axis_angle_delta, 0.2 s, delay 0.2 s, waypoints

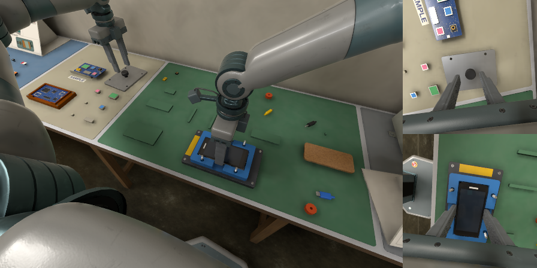R 419 129 41, 0 0 -100, 99 13 0, 68. L 583 678 64, 0 0 -100, 100 2 0, 48. Base. Camera 121 40 513, 54 30 -79, 48 -88 0

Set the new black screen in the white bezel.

right position: 0.0 0.0 -0.4; rotation: 0.06 -0.12 -0.99 0.4; gripper: 6.5
left position: 0.0 0.0 0.0; rotation: 0.48 0.27 0.83 0.3
base: 0.0 0.0 0.0
